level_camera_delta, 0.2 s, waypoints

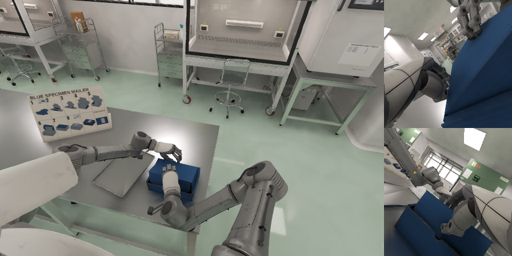R -97 768 502, -11 80 59, -9 -60 79, 46, tips 14 21 134, 25 84 135, 6 82 135, -11 78 132. L -67 827 650, 49 87 -7, -86 50 12, 11, tips 16 -37 134, 25 -64 135, 7 -64 136, -12 -65 132. Base. Camera 894, 2 66 75, 100 -3 0

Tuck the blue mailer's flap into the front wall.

R499499495487503499497t500502500i500499500m500499500r500500500 L500500500500500500501t500501500i500500500m500500500r500499500 B500500500
